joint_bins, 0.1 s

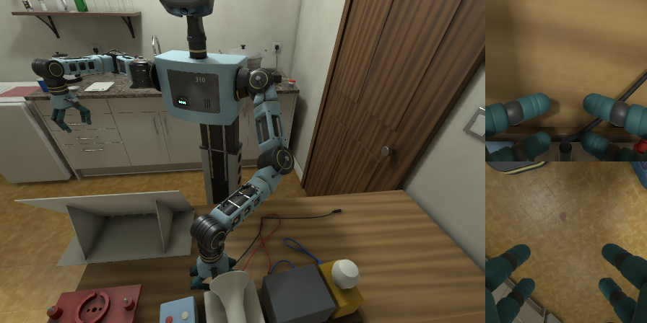R joints 95 126 -86 127 92 -98 14, 236 -501 260, 0 -1 -100, 98 -22 0, 64, tips 19 -40 131, 19 40 131, -19 40 131, -19 -39 131. L joints 42 26 -45 68 41 -86 -34, 558 238 25, 8 4 -100, -51 86 0, 24, tips 19 20 109, 19 -20 109, -19 -20 109, -19 20 109. Torso joints 818. Base. Camera 815 388 697, -76 -22 -61, -29 96 2

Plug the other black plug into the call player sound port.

128 128 128 128 128 128 128 146 128 128 128 128 128 128 128 128 128 128 128 128 128 129 128 131 128 126 129 54 128 128 128 128 128 128 128 128 128 128 128 128 128 128 128 128
